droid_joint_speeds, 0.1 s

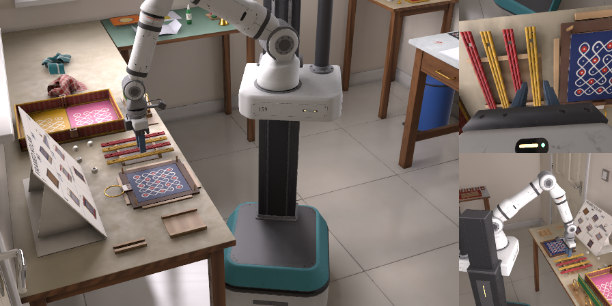R joints 68 50 110 0 21 -7, 243 -456 53, 0 1 -100, 88 48 0, 32. Torso joints 573. Base. Camera 1871 86 1037, -85 -12 -52, -13 99 -2

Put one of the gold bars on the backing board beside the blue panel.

[0.00, 0.20, -0.13, 0.00, -0.06, 0.00, 0.71, 0.001, 0.000, 0.000, 0.00]
